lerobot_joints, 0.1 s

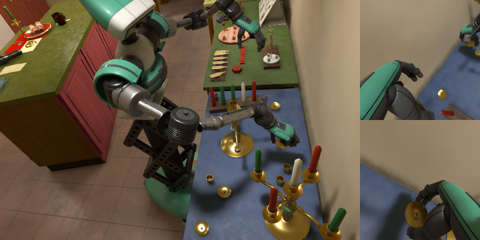R joints 82 31 -107 76 45 -50 77, 614 -148 121, 1 1 -100, 99 -13 1, 51, tips 15 11 125, 24 77 125, 6 77 126, -11 42 56, -22 42 51. L joints 63 51 -41 117 63 -90 31, 479 166 399, 0 1 -100, -94 35 0, 73, tips 14 -3 124, 24 -91 126, 6 -91 125, -10 -40 66, -22 -39 59. Torso joints 342. Base. Camera 503 -861 1022, -29 65 -70, 96 20 -22
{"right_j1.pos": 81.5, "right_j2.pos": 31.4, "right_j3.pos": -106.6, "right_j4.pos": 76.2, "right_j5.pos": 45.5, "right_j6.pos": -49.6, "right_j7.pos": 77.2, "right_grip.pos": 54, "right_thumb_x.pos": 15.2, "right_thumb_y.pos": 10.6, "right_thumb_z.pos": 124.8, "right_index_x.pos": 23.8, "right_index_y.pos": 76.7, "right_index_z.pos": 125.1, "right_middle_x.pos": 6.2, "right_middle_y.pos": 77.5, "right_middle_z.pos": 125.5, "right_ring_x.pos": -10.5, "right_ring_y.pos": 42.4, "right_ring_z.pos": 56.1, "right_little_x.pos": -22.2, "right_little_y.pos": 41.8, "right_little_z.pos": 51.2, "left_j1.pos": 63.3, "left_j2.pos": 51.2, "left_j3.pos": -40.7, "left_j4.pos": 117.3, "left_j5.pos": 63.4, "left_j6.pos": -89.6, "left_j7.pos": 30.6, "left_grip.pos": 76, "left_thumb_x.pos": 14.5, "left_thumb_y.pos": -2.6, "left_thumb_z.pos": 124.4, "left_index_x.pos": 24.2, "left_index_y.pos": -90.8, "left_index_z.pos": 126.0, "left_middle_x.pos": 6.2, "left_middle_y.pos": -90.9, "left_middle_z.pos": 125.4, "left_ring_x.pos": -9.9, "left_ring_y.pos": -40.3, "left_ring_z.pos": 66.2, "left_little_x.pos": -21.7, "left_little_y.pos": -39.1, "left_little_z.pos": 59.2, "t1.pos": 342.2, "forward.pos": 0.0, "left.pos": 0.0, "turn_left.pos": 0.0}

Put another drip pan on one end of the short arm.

{"right_j1.pos": 85.5, "right_j2.pos": 36.0, "right_j3.pos": -106.1, "right_j4.pos": 83.2, "right_j5.pos": 51.0, "right_j6.pos": -47.4, "right_j7.pos": 66.4, "right_grip.pos": 38, "right_thumb_x.pos": 15.6, "right_thumb_y.pos": 20.7, "right_thumb_z.pos": 123.9, "right_index_x.pos": 23.2, "right_index_y.pos": 71.9, "right_index_z.pos": 124.4, "right_middle_x.pos": 6.2, "right_middle_y.pos": 73.6, "right_middle_z.pos": 124.6, "right_ring_x.pos": -10.5, "right_ring_y.pos": 42.4, "right_ring_z.pos": 57.1, "right_little_x.pos": -22.0, "right_little_y.pos": 41.7, "right_little_z.pos": 51.8, "left_j1.pos": 63.3, "left_j2.pos": 51.2, "left_j3.pos": -40.7, "left_j4.pos": 117.3, "left_j5.pos": 63.3, "left_j6.pos": -89.6, "left_j7.pos": 30.7, "left_grip.pos": 76, "left_thumb_x.pos": 14.6, "left_thumb_y.pos": -1.9, "left_thumb_z.pos": 124.4, "left_index_x.pos": 24.2, "left_index_y.pos": -91.5, "left_index_z.pos": 125.9, "left_middle_x.pos": 6.1, "left_middle_y.pos": -90.7, "left_middle_z.pos": 125.4, "left_ring_x.pos": -9.9, "left_ring_y.pos": -40.5, "left_ring_z.pos": 66.0, "left_little_x.pos": -21.5, "left_little_y.pos": -39.1, "left_little_z.pos": 59.3, "t1.pos": 342.8, "forward.pos": 0.0, "left.pos": 0.0, "turn_left.pos": 0.0}
